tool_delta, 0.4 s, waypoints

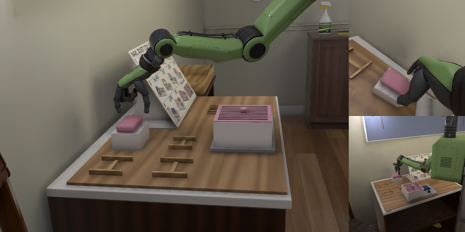R -147 340 1184, 0 100 4, -98 -1 19, 48, tips 15 4 124, 15 89 125, 7 44 74, -10 40 66. Base. Camera 1238, -2 30 95, 100 6 0

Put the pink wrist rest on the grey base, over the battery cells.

R497505500499502503499t500500500i500500500m500499499r500500500 B500500500
